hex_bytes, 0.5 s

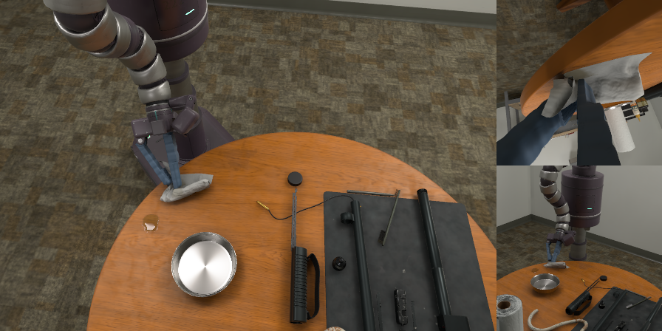R -186 851 455, 19 62 -76, 98 -13 14, 2. Camera 873, 1 86 52, 100 -1 0

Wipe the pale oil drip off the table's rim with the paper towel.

7D37BC82C82E80C826FFB
